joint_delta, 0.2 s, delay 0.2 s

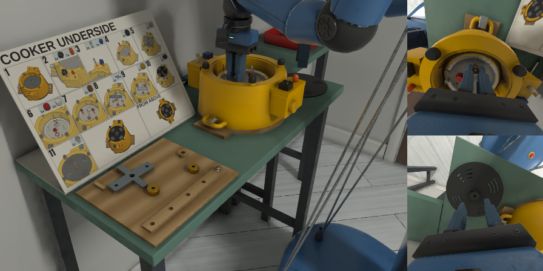R joints 18 -17 109 0 -92 -37, 320 -292 75, 0 0 -100, -34 94 0, 42. L joints -34 10 88 0 -98 -66, 427 -19 112, 0 0 -100, 98 -18 0, 14. Torso joints 785. Base. Camera 88 840 520, 38 -75 -54, -89 -45 0

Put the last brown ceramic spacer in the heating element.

L499499482500519500486 B500500500
